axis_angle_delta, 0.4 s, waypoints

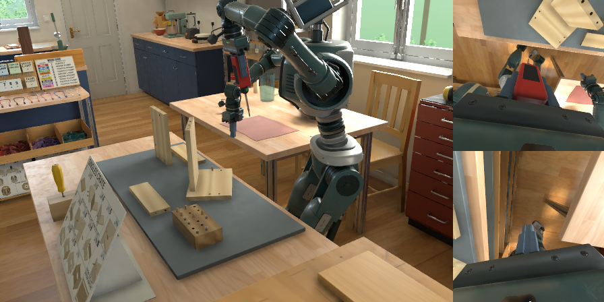R 345 -334 82, 4 -2 -100, -60 -80 -1, 0. L 309 118 463, -15 -4 -99, 39 -92 -2, 42. Base. Camera 343 1525 737, 2 -93 -37, -100 0 -5

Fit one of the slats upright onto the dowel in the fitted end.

right position: 0.0 0.1 0.1; rotation: -0.92 0.37 0.14 0.1
left position: 0.0 0.2 0.1; rotation: -0.98 -0.14 0.16 0.2; gripper: 3.2
base: 0.1 -0.3 -1.2
